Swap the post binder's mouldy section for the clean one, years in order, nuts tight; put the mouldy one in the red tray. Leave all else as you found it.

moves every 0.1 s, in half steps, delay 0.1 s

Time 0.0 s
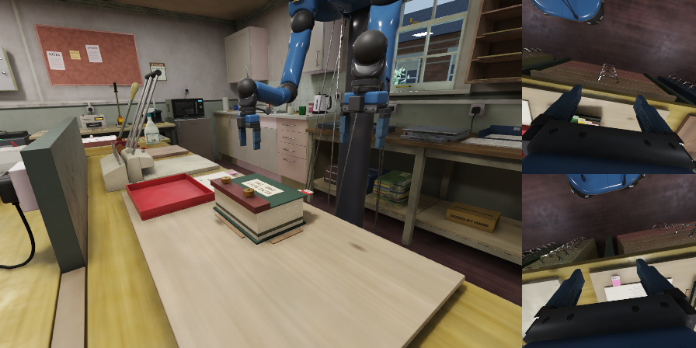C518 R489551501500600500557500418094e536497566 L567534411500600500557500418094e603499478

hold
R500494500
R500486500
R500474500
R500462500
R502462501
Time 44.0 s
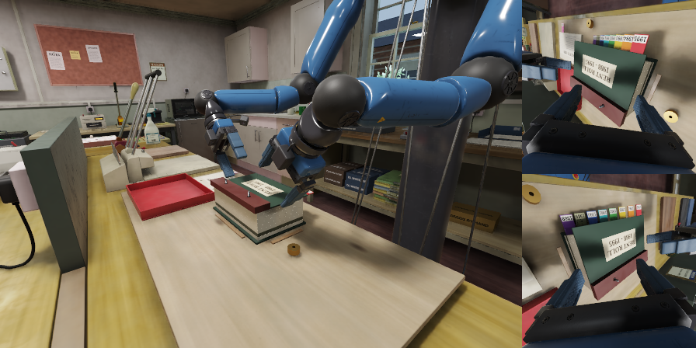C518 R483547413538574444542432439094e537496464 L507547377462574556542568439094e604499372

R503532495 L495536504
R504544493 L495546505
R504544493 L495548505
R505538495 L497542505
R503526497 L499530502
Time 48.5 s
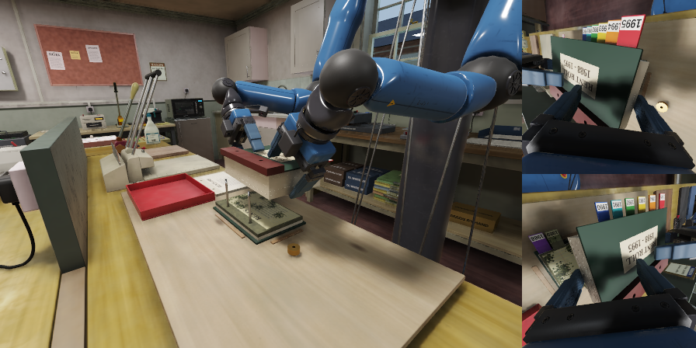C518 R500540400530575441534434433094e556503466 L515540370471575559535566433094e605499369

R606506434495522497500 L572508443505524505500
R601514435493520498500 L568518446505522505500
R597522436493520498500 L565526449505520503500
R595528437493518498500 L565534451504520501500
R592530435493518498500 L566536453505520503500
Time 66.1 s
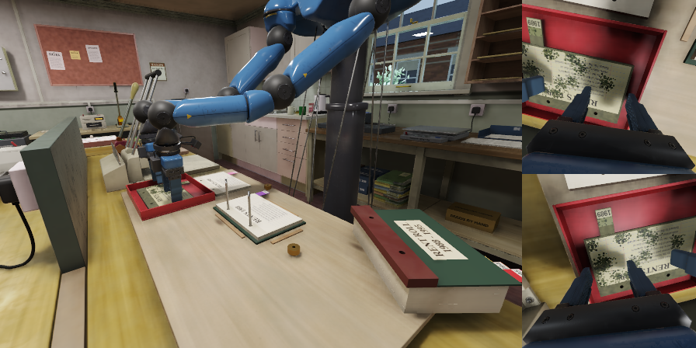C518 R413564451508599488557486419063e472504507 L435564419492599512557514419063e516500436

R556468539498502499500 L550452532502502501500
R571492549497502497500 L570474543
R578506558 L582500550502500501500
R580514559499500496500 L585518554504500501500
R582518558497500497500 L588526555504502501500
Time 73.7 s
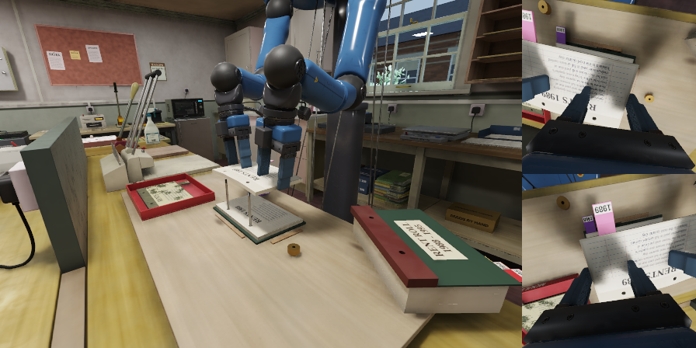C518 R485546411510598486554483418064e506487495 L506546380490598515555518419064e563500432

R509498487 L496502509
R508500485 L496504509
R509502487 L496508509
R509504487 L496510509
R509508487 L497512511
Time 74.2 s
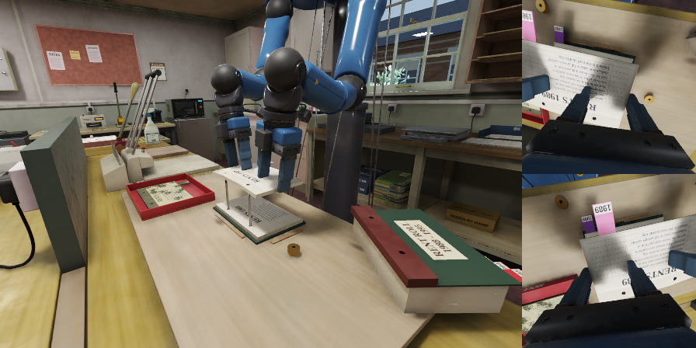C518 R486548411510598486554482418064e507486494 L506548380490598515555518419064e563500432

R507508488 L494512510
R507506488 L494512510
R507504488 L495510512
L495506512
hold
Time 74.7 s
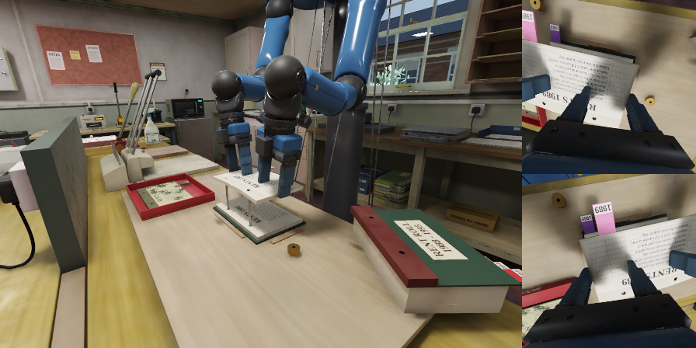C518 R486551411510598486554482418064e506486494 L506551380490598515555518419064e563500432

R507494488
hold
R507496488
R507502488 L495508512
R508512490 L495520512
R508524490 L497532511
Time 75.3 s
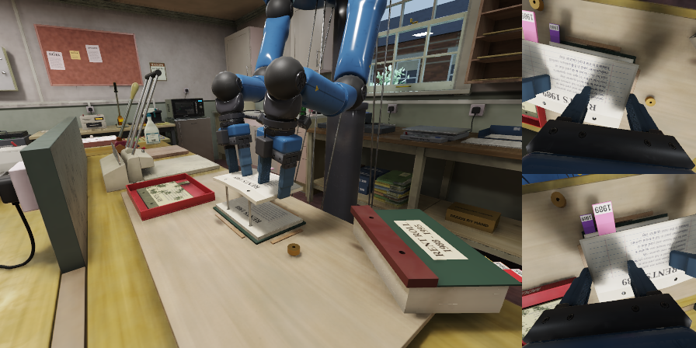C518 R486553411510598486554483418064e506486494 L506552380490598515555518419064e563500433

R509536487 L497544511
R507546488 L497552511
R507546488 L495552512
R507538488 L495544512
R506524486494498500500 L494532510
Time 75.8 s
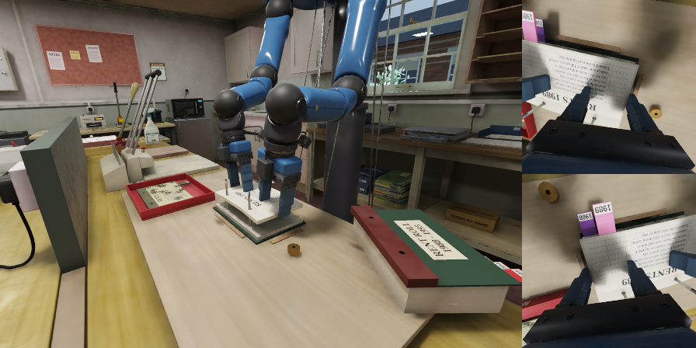C518 R486565411510598486554483418064e505483491 L506565380490598515555518419064e563500433

R507514488 L494520510
R507508488 L497514511
hold
hold
hold
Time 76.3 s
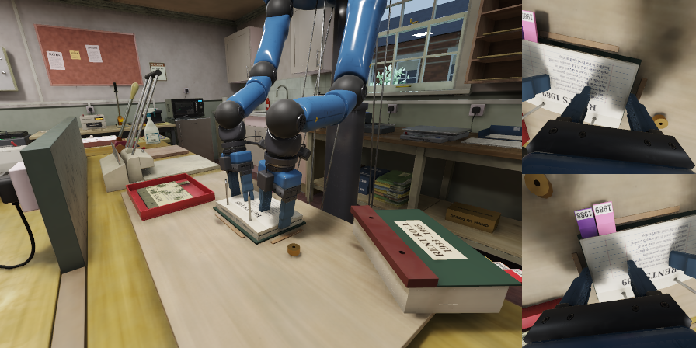C518 R486569411510598486555482418064e505482490 L506569380490598515555518419064e563500432

R502494493 L499500502
R498492501 L503498497
R495482505 L507486494
R494468508 L506468492
R497444505 L503444495
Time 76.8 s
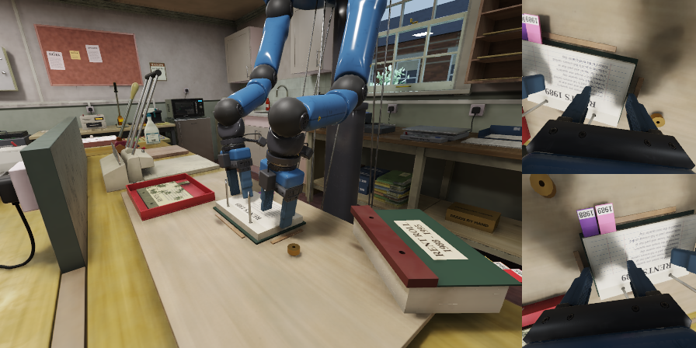C518 R485565412511598483555480419063e505486494 L507566379489598516555520419063e563500431

R499426502 L502426499
R500420500 L502418499
R500424500 L500424500
R500442500 L500442500
R500464500 L500464500
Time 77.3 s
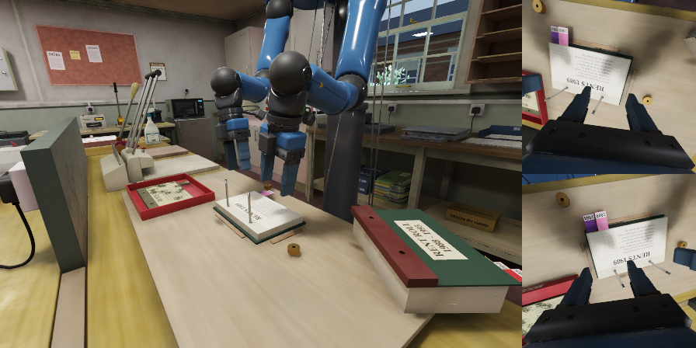C518 R485546412511598483555480419063e507488497 L508546379489598516555520419063e563500431

R500484500 L500482500
hold
L500500500
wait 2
B500503500
B499510500
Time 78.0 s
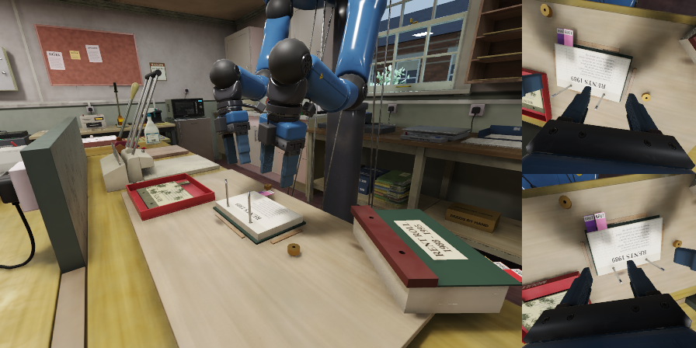C518 R485544412511598483555480419063e507488497 L508544378489598516555520419063e563500430

B499517500
B499523500
B498529500
B498535500
B498539500
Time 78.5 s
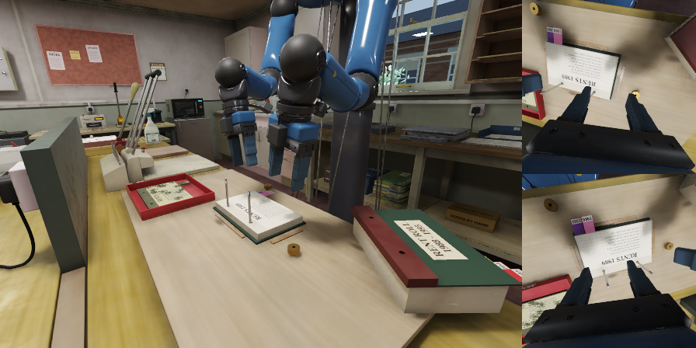C518 R492544403511598483555480419063e515488485 L515544369489598516555520419063e571500419

B498543500
B497547500
B497550500
B497552501
B497552501
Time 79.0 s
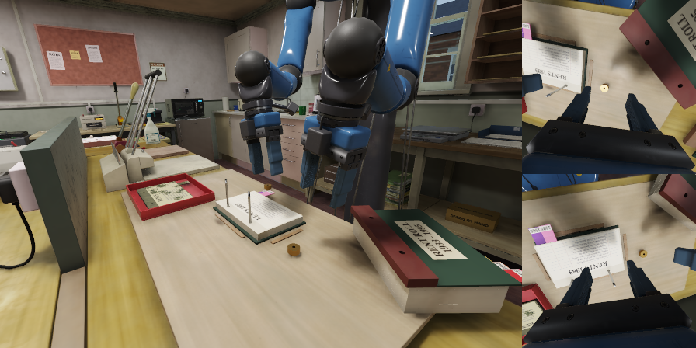C518 R507544382511598483555480419063e531488464 L530544348489598516555520419063e587500397

B496553500
B496553500
B497551500
R501498502 B498548500
B497545500
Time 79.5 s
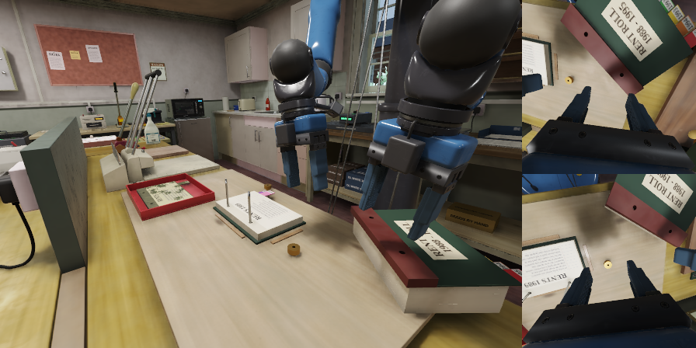C518 R525544357511598483555480419063e548488440 L548544324489598517555520419063e604500374

B497542500
B498538500
B498533500
B498527501
B499520501
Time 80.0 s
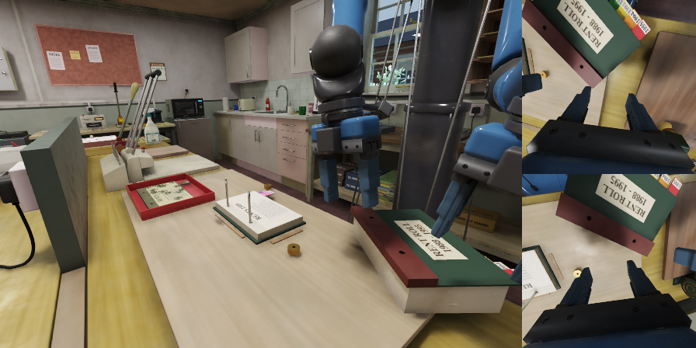C518 R538544340511598484555480419063e560488424 L560544306489598517555520419063e616500358

B500514500
B500508499
hold
hold
hold
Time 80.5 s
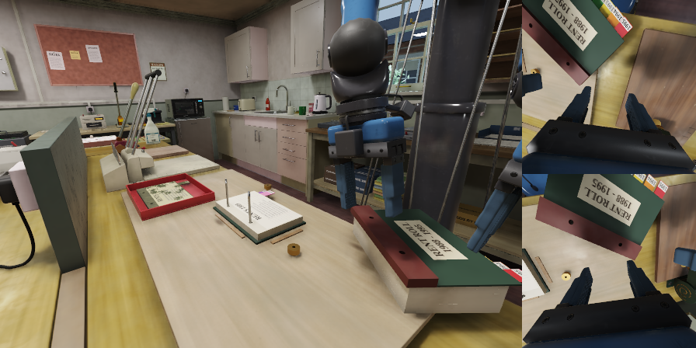C518 R540544336511598483555480419063e562488420 L563544302489598517555520419063e618500354

hold
hold
hold
R508500508498504499531 L500502506503506503531
R518500520493510496500 L498506515506514509500
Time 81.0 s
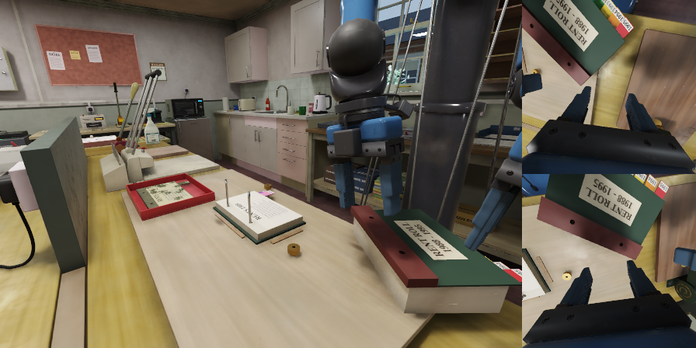C518 R541544336511598483555480419063e563489422 L563544302489598517554520419063e619500354

R533500539485518492500 L498510523510522514500
R548498555478526489500 L498512532515530519500
R559498565474532488500 L498514538517534518500
R565500569472536489500 L500516537519536518500
R563500570470536489500 L501516535519536516500
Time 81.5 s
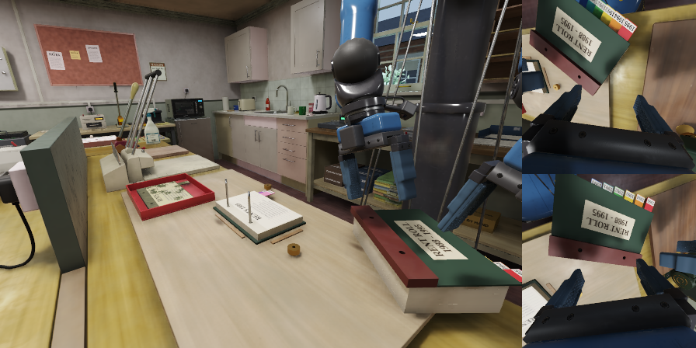C518 R552543349513592463533461414094e573503449 L562548310481592533527538411094e620500354

R560504567469536492500 L501516533518534512500
R548524555467538494500 L501516535519534509500
R533540539468536496500 L501514533517534508500
R516538521475526499500 L501510525510528508500
R504530507485516500500 L500508515506518507500
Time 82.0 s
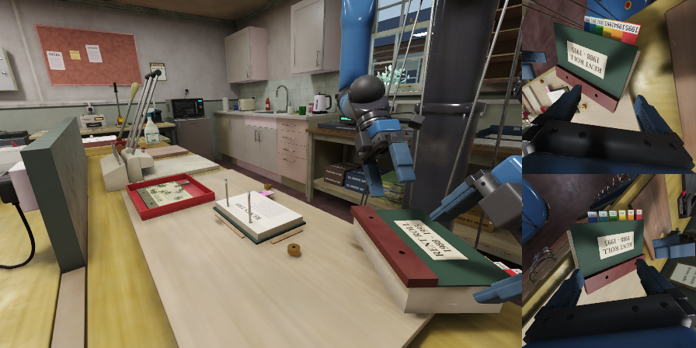C518 R565549364500577436501436424094e583506481 L563552319486583554493554416094e618499352

R500516500
hold
hold
hold
hold
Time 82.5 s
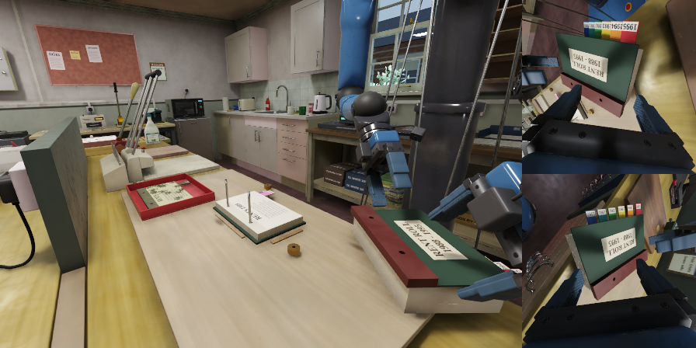C518 R565552364497574433498432426094e583506482 L563553320487582556488555417094e618499351

L501500502
L501500502
L501500502
hold
hold
R498508501 L501508504503502495500
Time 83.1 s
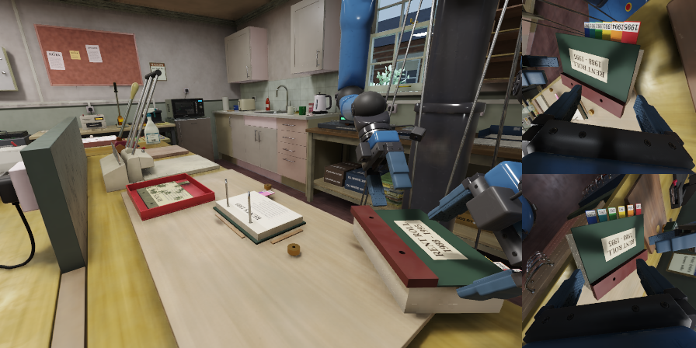C518 R565552364497574433498432426094e583506482 L563553321487582556488555417094e618499352

R498520501 L502516506508502490500
R499536496 L502520506513502486500
R500548494 L502524506514500484500
R500548492 L502534508512500484500
R500540492 L503544510509500489500
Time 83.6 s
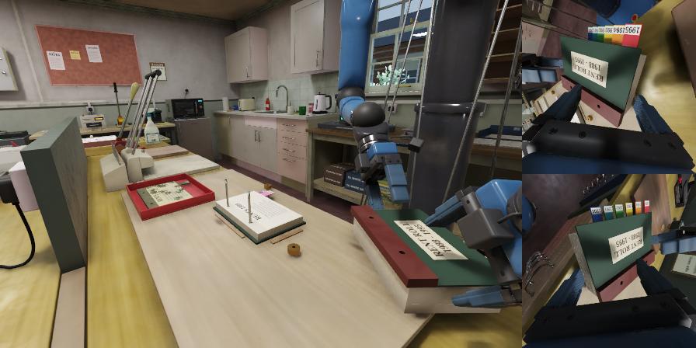C518 R565561364497574433498433426094e583506480 L563559322497577564494564423094e612495345

R500530494 L503542510506500492500
R501522496 L502532508504500493500
R500510492 L503518510
R499502488 L502506514
R499500488 L500502516
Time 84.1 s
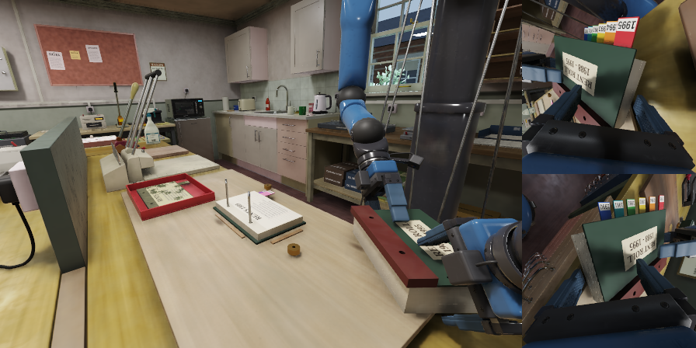C518 R565568361497574433498432426094e582506477 L564567325502573568498568427094e608492343

R501496487 L500498515
R501490487 L500492515
R499480488 L502486514
R499468488 L501480512
R501462487 L504474514
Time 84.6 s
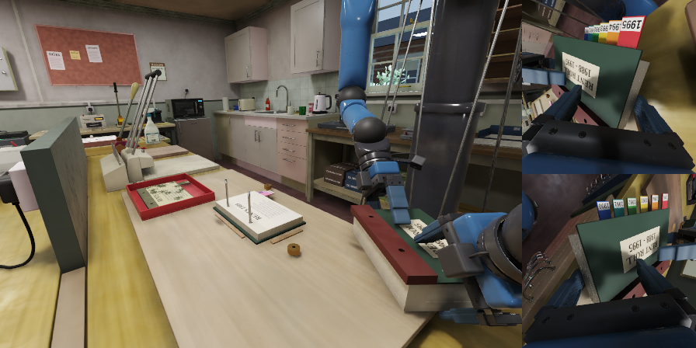C518 R564567361497576435498435424094e582506476 L563566326502575566498566425094e610494346

R501466487 L504476514
R501472487 L503482512
R501478487492500500500 L501490512
L501494512
hold
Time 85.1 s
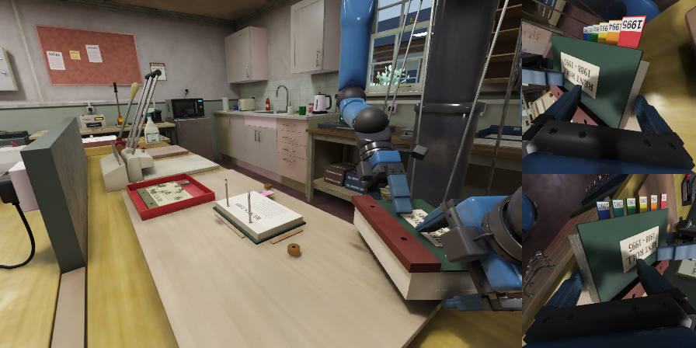C518 R565562361497576435498435424094e582506477 L563562326502575566498566425094e611495347

hold
R492486494492496500500 L496496518506498500500
R480484501492494500500 L488492526506496500500
R462480512494490500500 L475488538506492500500
R444474524494488500500 L462482550506488500500
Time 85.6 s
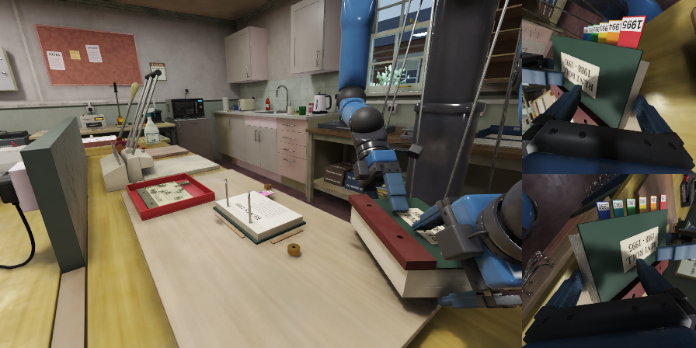C518 R562562363500576434500434424094e583506478 L561561328500575566500566425094e611496349

R434468532492486500500 L454476558506484498500
R429464536492484502500 L448470562506484498500
R425458535492484502500 L446464562506484500500
R425454535492484502500 L447462564506482500500
R425454535492482502500 L445460565506482500500
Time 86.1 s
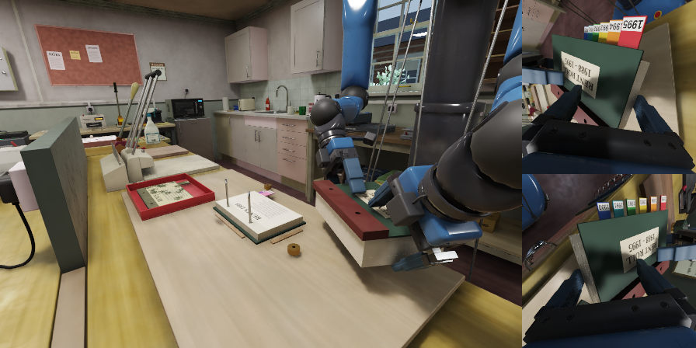C518 R543554375510575435511434425094e585506476 L547554341490575565511566425094e612499357

R425456535494482500500 L443460565506484500500
R427456535494484500500 L443458565507484502500
R427456535492484502500 L441458566507482502500
R427458536492484502500 L442462568509482502500
R425462537492484500500 L440464568509484502500
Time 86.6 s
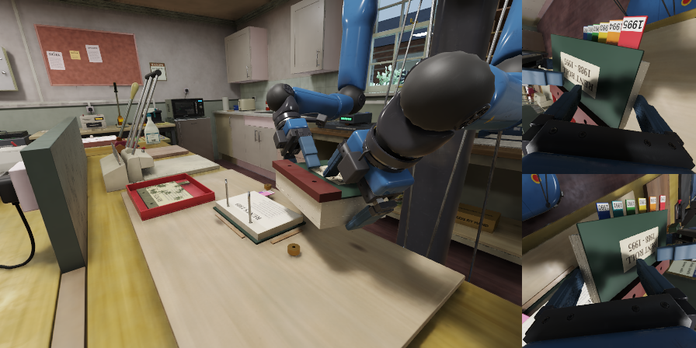C518 R521544388521576438523435428094e574506467 L532544355479576562523565428094e611500363

R423470538492482500500 L436472569507482502500
R421480538494482500500 L435478572507482502500
R422490540494482500500 L433486572507482502500
R423494538494482500500 L432492570507482502500
R430498534493482498500 L437496567507482502500
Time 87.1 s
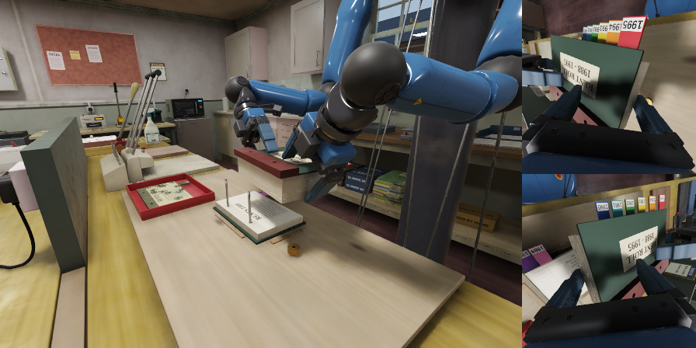C518 R498540401532575442535434433094e553501462 L515540370469576557536565433094e606499368

R441500528494484500500 L446496560507486504500
R464500518494490500500 L459496546507490504500
R483498507494494500500 L475494532
R497498497 L487492520505498505500
R506496492
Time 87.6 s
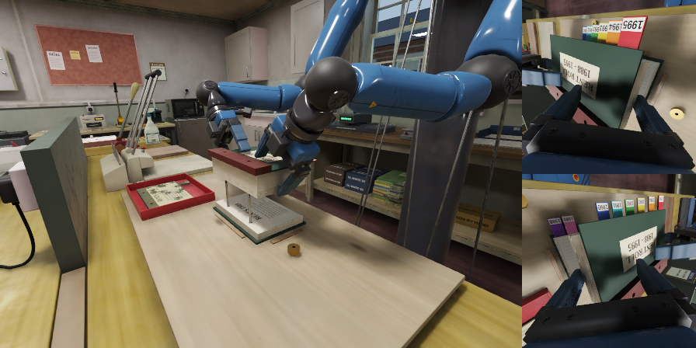C518 R485541408538575446542434438094e540496461 L504542380463575554543566438094e603498370

hold
hold
hold
L493490512
R508498492 L493490512
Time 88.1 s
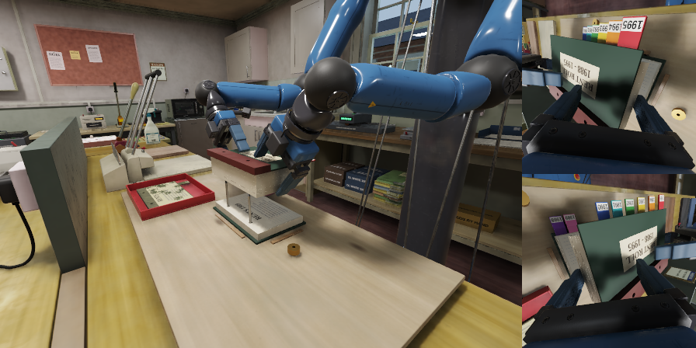C518 R485541408537575446542434438094e540496461 L504542380463575554543566438094e603498370

R508504492 L493496512
R510508491 L495502512
R509510489 L495506512
R509512489 L494506510
R509510489 L495504512
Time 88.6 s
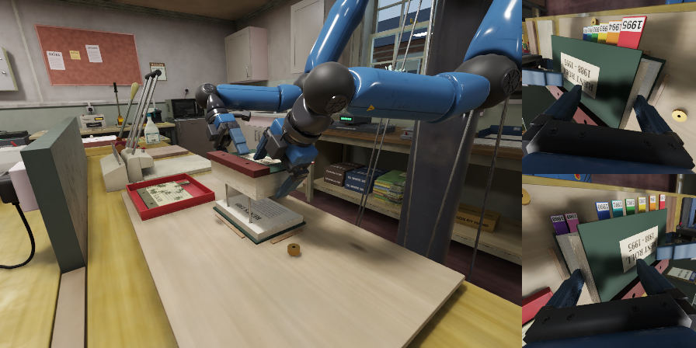C518 R484544409537575446542434438094e540496461 L504544380463576554543566438094e603498370

R510506491 L495502512
L495498512
R509498489
hold
hold
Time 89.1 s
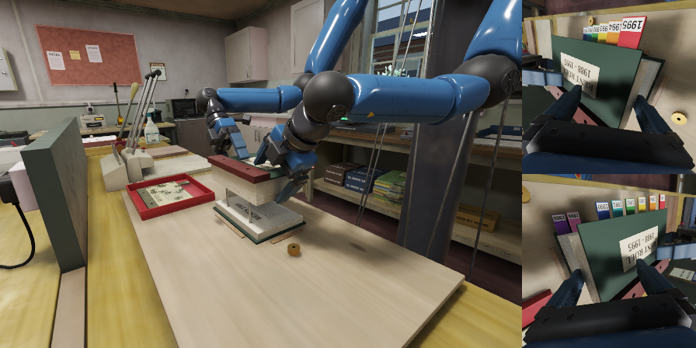C518 R484546409537575446542434438094e540496461 L504546380463576554543566438094e603498370

R509502489493502498500 L494498510
R509510489 L492508510505502503500
R510518491 L492516510
R510524491 L492520510507502504500
R509528489 L494522510
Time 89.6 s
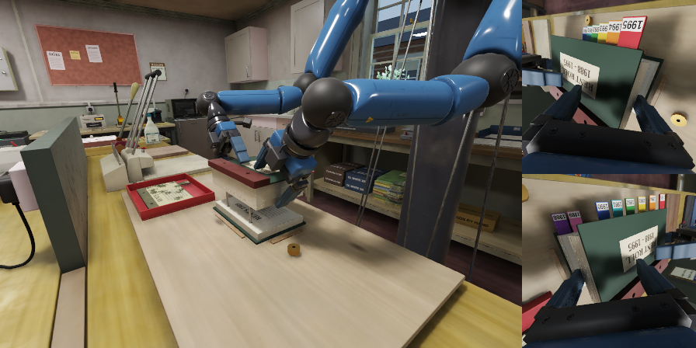C518 R484550409536575445542434437094e540496461 L504550380464576554543565437094e602498370

R509526489 L495520512
R510526491 L495520512
R510526491 L493520512
R510524491 L492518510
R510526491 L492516510
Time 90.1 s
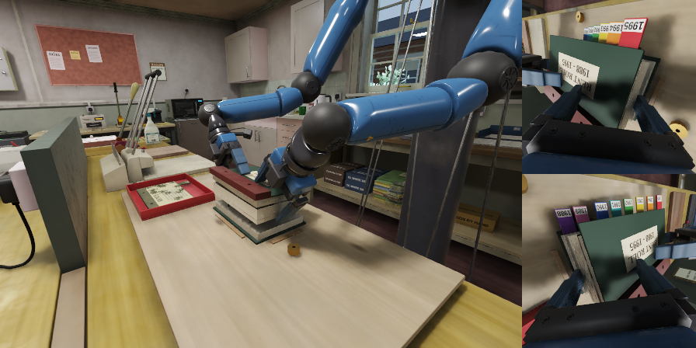C518 R484557409536575444543434439094e538494460 L504558380463575555541566437094e600497369

R510528491498502494500 L494516510
R507520488 L492510510504498499500
R508516490 L492508510
hold
hold
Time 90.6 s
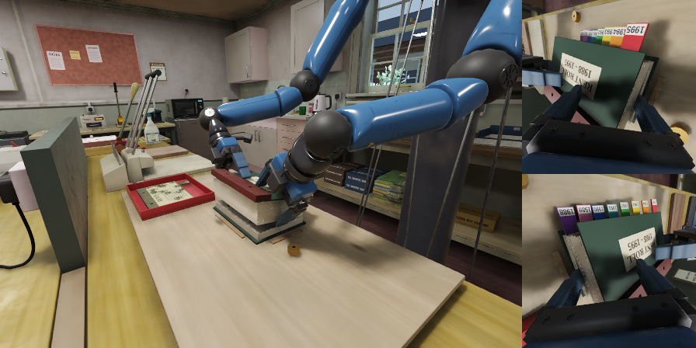C518 R485559409537574444543433440094e537494460 L504560380463575555540567437094e600496369

R508510490 L492502510
R508504490 L492496510
R508496490 L492490510
R508490490 L492482510
R506486490 L492476510
